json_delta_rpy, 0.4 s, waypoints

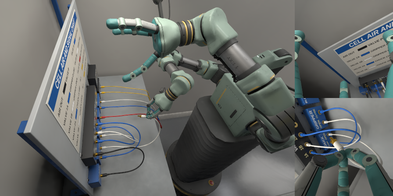R 524 -38 1107, 58 3 -81, -60 70 -40, 0, tips 0 -1 145, 6 6 148, -7 3 148. L 655 41 1536, 98 0 -17, 0 -100 0, 142, tips 0 82 147, 71 -41 147, -71 -41 147. Base. Camera 675 392 1732, -20 -64 -74, -97 21 8

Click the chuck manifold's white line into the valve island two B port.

{"right": {"position": {"x": 65.3, "y": -27.0, "z": 8.9}, "rotation": {"roll": -14.5, "pitch": -7.4, "yaw": 13.0}, "grip": 0.45, "thumb": {"thumb_x": 0.0, "thumb_y": 34.7, "thumb_z": -30.5}, "index": {"index_x": -43.5, "index_y": -26.8, "index_z": -52.8}, "middle": {"middle_x": 44.9, "middle_y": -24.4, "middle_z": -52.8}}, "left": {"position": {"x": 0.7, "y": 0.0, "z": -0.8}, "rotation": {"roll": 0.0, "pitch": 0.4, "yaw": 0.0}}, "base": {"forward": 0.6, "left": -0.1, "turn_left": 0.0}}
